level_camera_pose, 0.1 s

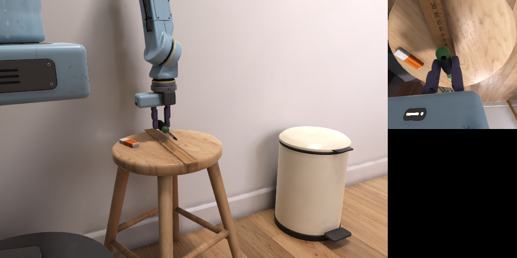R -83 227 854, -1 100 1, 90 0 44, 22. Base. Camera 722, 0 28 96, 100 1 0
R479557464499600501590500544022 B500500500

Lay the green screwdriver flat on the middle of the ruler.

R479557464499600501590500543000
